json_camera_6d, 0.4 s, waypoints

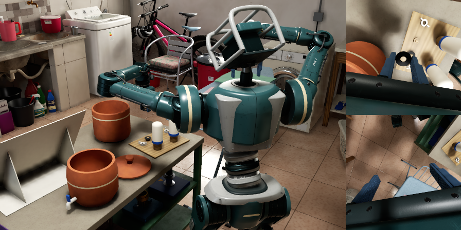R 330 -185 1631, 0 91 41, -99 6 -15, 110. L -135 -33 1777, 6 88 47, 77 26 -59, 33. Base. Camera 865, 0 -91 -41
{"right": {"position": [0.330, -0.185, 1.631], "rotation": [0.164, 0.409, -0.898, -0.986, 0.064, -0.151], "gripper": 0.110}, "left": {"position": [-0.135, -0.033, 1.777], "rotation": [0.641, -0.399, 0.656, 0.765, 0.263, -0.588], "gripper": 0.033}, "base": [0.000, 0.000, 0.000]}

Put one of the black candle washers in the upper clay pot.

{"right": {"position": [0.330, -0.186, 1.631], "rotation": [0.164, 0.410, -0.897, -0.986, 0.064, -0.151], "gripper": 0.110}, "left": {"position": [-0.218, -0.090, 1.770], "rotation": [0.598, -0.412, 0.688, 0.800, 0.249, -0.546], "gripper": 0.030}, "base": [0.000, 0.000, 0.000]}
